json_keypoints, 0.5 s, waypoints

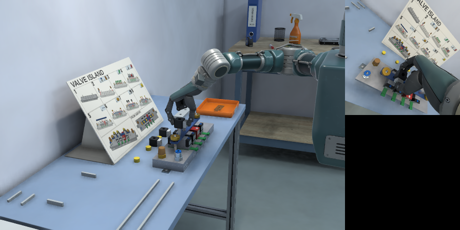R 537 -165 123, 1 0 -100, 100 10 1, 37, tips 15 21 124, 24 73 125, 6 73 125, -10 42 56, -22 42 51. Base. Camera 51 859 556, 42 -84 -34, -89 -45 -1
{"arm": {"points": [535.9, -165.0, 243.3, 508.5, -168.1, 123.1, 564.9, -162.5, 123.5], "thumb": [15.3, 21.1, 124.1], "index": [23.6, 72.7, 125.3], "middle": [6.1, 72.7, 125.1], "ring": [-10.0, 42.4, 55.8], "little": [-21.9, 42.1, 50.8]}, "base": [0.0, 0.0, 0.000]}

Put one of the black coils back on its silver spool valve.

{"arm": {"points": [535.3, -166.7, 218.0, 516.0, -167.5, 97.7, 557.4, -163.8, 98.2], "thumb": [16.1, 32.0, 122.2], "index": [23.3, 66.2, 124.2], "middle": [5.9, 67.4, 123.8], "ring": [-10.5, 41.9, 56.4], "little": [-21.2, 41.2, 51.4]}, "base": [0.1, 0.2, 0.000]}
